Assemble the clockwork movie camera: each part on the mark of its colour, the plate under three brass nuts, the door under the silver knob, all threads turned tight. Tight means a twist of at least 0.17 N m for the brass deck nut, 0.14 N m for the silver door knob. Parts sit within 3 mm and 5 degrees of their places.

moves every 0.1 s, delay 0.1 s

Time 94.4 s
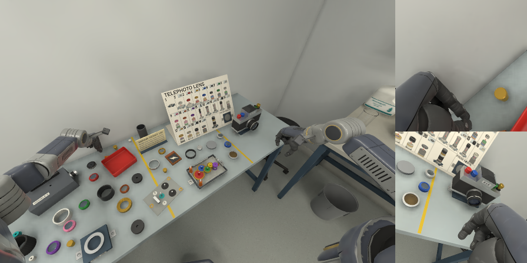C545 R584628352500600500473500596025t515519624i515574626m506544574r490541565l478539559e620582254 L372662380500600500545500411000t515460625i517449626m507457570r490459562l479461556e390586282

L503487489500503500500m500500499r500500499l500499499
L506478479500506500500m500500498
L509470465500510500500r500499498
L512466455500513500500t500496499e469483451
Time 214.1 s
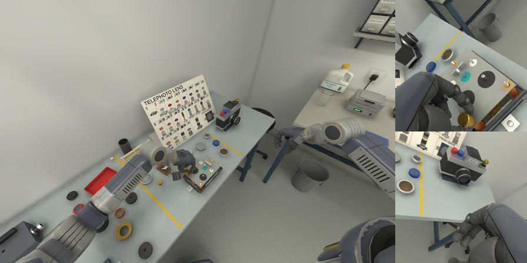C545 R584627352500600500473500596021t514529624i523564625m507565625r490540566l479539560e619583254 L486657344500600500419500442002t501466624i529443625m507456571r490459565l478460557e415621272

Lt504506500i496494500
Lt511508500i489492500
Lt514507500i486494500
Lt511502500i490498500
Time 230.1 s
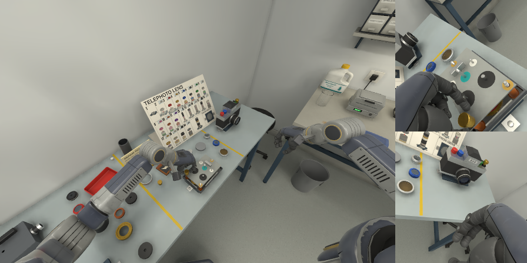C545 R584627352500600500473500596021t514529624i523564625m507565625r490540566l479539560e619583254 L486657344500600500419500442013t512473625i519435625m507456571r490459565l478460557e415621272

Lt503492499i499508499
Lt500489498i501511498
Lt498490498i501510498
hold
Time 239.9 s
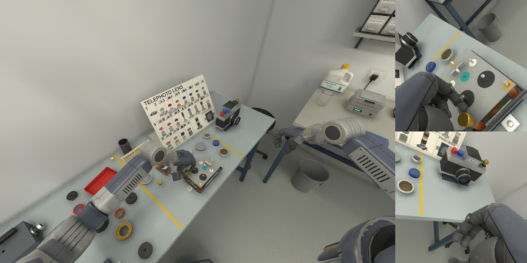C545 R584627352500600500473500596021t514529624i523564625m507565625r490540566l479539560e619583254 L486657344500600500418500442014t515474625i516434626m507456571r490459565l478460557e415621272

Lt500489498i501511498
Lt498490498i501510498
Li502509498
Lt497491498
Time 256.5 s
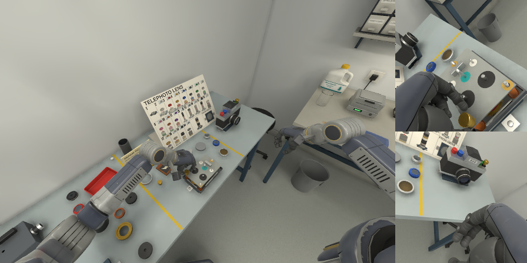C545 R584627352500600500473500596021t514529624i523564625m507565625r490540566l479539560e619583254 L486657344500600500418500442013t514473625i516433626m507456572r490459565l478460558e415621272

Lt502491498i500510498
Lt501489498i501511498
Lt498490498i501509498
hold
L500500499t497490498i503508498
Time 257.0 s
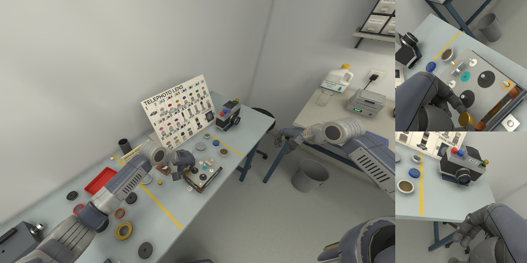C545 R584627352500600500473500596021t514529624i523564625m507565625r490540566l479539560e619583254 L486657344500600500418500442008t514470625i515438625m507456572r490459565l478460558e415621272

Lt497489498i504509498
Lt496488498i505509498
Lt496487498i505510498
Lt496486498i504510497
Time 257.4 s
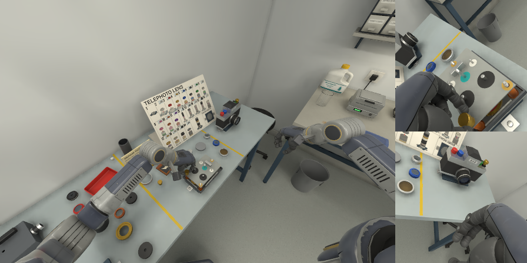C545 R584627352500600500473500596021t514529624i523564625m507565625r490540566l479539560e619584254 L486657344500600500419500442007t511469626i520440626m507456572r490459565l478460558e415621272

Lt497486498i502510497
Lt498486498
Lt498490498i500504499
Lt495495498i503500500
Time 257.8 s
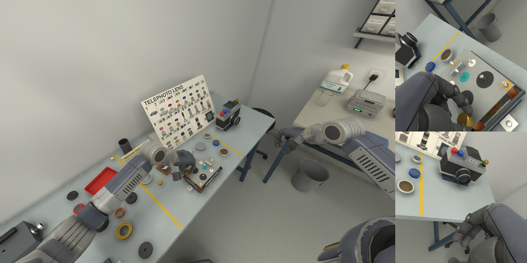C545 R584627352500600500473500596021t514529624i523564625m507565625r490540566l479539560e619584254 L486657344500600500419499442002t505467626i526444625m507456572r490459565l478460558e415621272

Lt494499499i505496501
L499499500t495500499i503495500
Lt502504500i498493500
Lt509507500i492493500
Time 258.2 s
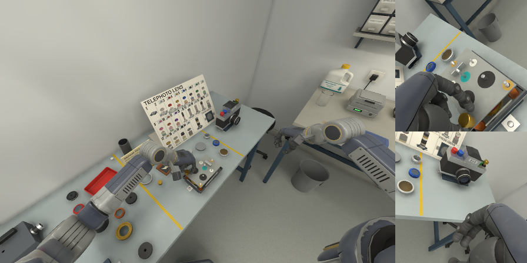C545 R584628352500600500473500596021t514529624i523564625m507565625r490540566l479539560e619583254 L486657344500600500419500442004t500467625i529439625m507456572r490459565l478460558e415621272

Lt513507500i488493500
Lt499499500i501500500
Lt499499500i501501500m500500501
Lt505501499i496499500m499501503r500500501l500501501
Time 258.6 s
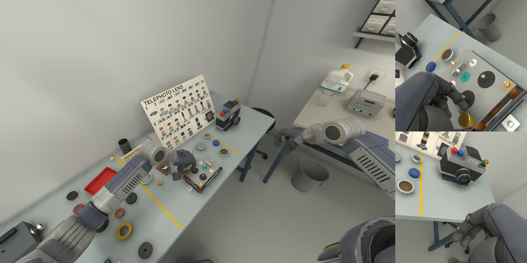C545 R584627352500600500473500596021t514529624i523564625m507565625r490540566l479539560e619583254 L486657344500600500418500442011t507471626i523435625m507456572r490459565l478460558e415621272

Lt509505499
Lt507489499i493500500
Lt503497499i497503500l501500501
Lt501499499i499504500
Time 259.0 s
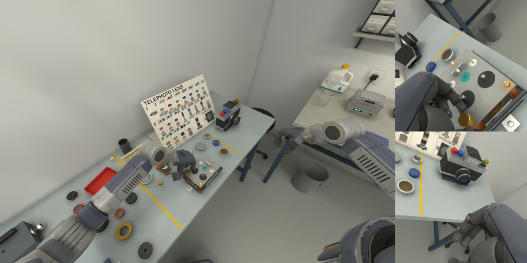C545 R584627352500600500473500596021t514529624i523564625m507565625r490540566l479539560e619584254 L486657344499600500419499442009t514470625i516434625m506457574r490459566l478461559e415621272

Lt501501499i500505500
Li500505500
Li500505500
Lt501489497i501511496m500500499l500500499
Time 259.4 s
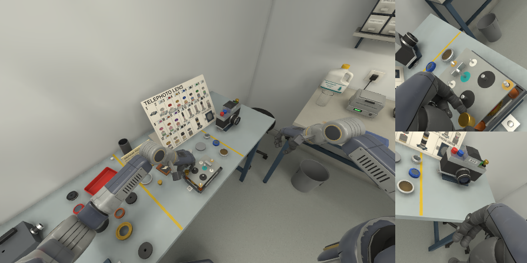C545 R584628352500600500473500596021t514529624i523564625m507565625r490540566l479539560e619583254 L486657344500600500418500442009t515472625i515438626m506457574r490459566l479461560e415621272

Lt503474491i505524490m500500497r500500497l500500497
Lt505462483i507534481
Lt505463482i502534480m500500497r500500497
Lt506464483i496525485m500500497r500500497l501500498
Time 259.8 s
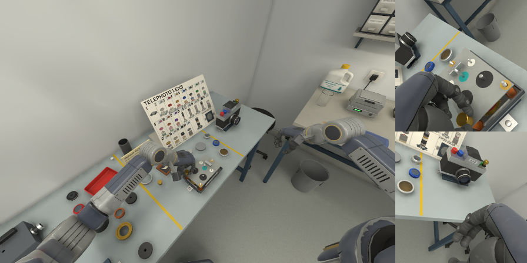C545 R584627352500600500473499596021t514529624i523564625m507565625r490540566l479539560e619584255 L487658342499600499418499443000t515463622i520455619m506457571r490460563l479461557e416621272

L496497506i502518489m500500497l501499498
L496497506t505468484m500500497r500500497l501499498
L496498504t501504502i497489506m500500505r499500505l500501504
L496498503i497490506
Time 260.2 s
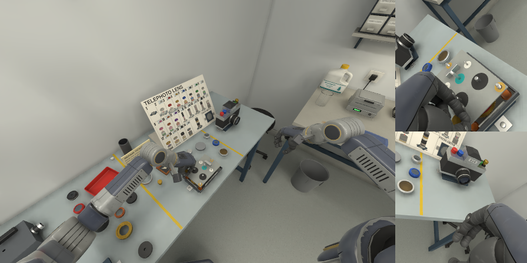C545 R584627352500600500473500596021t514529624i523564625m507565625r490540566l479539560e619584255 L487658342500600499418499443000t514464623i519456620m506457569r490460561l479460556e415621271

L496498502i498491505
L496499502i498494504l500500501
L496499501t502488497i500499500
L499500500500500500500t503473490i503514492m500500497r500500497l500500498
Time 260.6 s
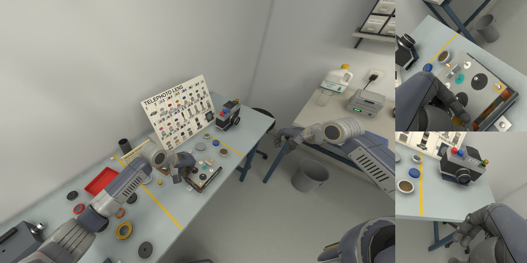C545 R584627352500600500473500596021t514529624i523564625m507565625r490540566l479539560e619584255 L486657341500600499418499443000t515465624i518453624m506456574r490460566l479461560e415622271

L499500500t505462482i506527482l501500497
Lt505464481i506529481m500500497
Lm500500497r500500497l501499497
Lt506465481i506528481m500500497
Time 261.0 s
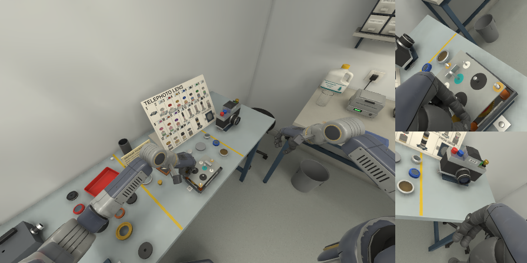C545 R584627352500600500473500596021t514529624i523564625m507565625r490540566l479539560e619584254 L487657341499600499418499443000t513461623i518454623m506456570r490460563l479461556e415622270

Ll500500498
Lt506475489i504518489m501500500l501500500
Lt503498498i499495499m500500503r500500502l500500502
Lt502517501i497476502m500500505l500500502
Lt502520501i498475502m500500505r500500502
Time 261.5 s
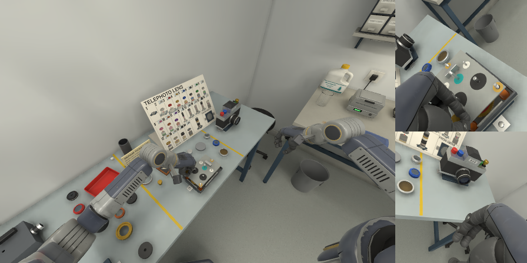C545 R584627352500600500473500596021t514529624i523564625m507565625r490540566l479539560e619584254 L487657341499600499418499443000t514461623i517451623m506456570r490460562l479461556e415622270

Lt501517501i498477503m500500502r500500502l500500502
Lm500500501r500500502
Lt500502500i500497500r500500502l500500502
Lr500500502
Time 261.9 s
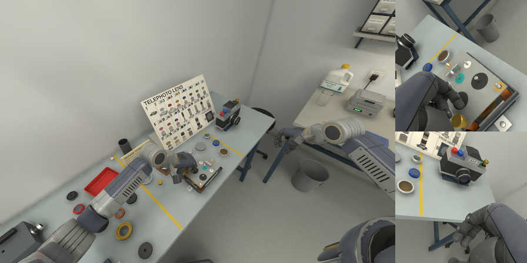C545 R584628352500600500473500596021t514529624i523564625m507565625r490540566l479539560e619583254 L487657341499600499418499443023t515479624i515426625m506456574r490460564l478461558e415622270

Li500501500
hold
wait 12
L499499499500497500500
L499499499500494500500
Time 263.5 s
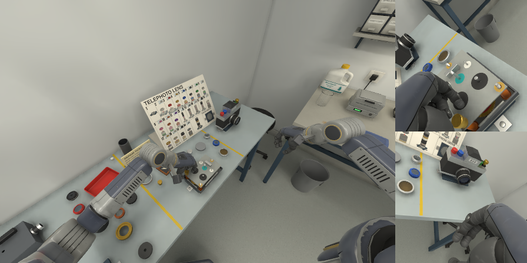C545 R584627352500600500473500596021t514529624i523564625m507565625r490540566l479539560e619583254 L487657341499600499418499442023t515480624i515426625m506456574r490460566l478461559e416622270

L499499499500492500500
L499500499500492500500
L500500499501493500500
L500499499501493500500
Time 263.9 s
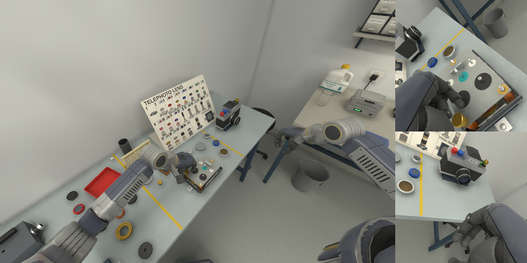C545 R584627352500600500473500596021t514529624i523564625m507565625r490540566l479539560e619583254 L487657341500600499425499434023t515480624i515426625m506456574r490460566l478461559e417623269

L499499499500492500500
L499500498500492500500
L499500498500493500500
L499499499500493500500
